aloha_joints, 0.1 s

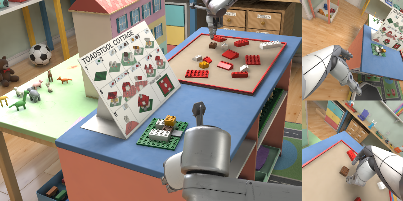R joints 52 113 -88 102 72 -72 128, 337 -812 82, 0 1 -100, -45 -89 -1, 28, tips 14 20 134, 16 82 135, 7 47 80, -11 43 71. L joints 51 69 -41 74 -62 81 -157, 603 298 176, -53 -63 -57, -83 25 50, 104, tips 9 10 133, 25 -112 135, 6 -113 135, -11 -113 131. Torso joints 588. Base. Camera 719 974 716, -3 -88 -48, -100 7 -7
[0.893, 1.198, -0.714, 1.298, -1.077, 1.422, -2.740, 1.00, 0.009, 0.010, 0.133, 0.025, -0.112, 0.135, 0.006, -0.113, 0.135, -0.011, -0.113, 0.131, 0.899, 1.975, -1.535, 1.775, 1.256, -1.255, 2.229, 0.27, 0.014, 0.020, 0.134, 0.016, 0.082, 0.135, 0.007, 0.047, 0.080, -0.011, 0.043, 0.071, 0.588, 0.000, 0.000, 0.000]

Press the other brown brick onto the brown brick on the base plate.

[0.893, 1.198, -0.714, 1.298, -1.077, 1.423, -2.741, 1.00, 0.009, 0.010, 0.133, 0.025, -0.112, 0.135, 0.006, -0.113, 0.135, -0.011, -0.113, 0.131, 0.880, 1.948, -1.548, 1.731, 1.256, -1.237, 2.241, 0.27, 0.014, 0.021, 0.134, 0.017, 0.082, 0.135, 0.007, 0.047, 0.081, -0.011, 0.044, 0.071, 0.588, 0.000, 0.000, 0.000]
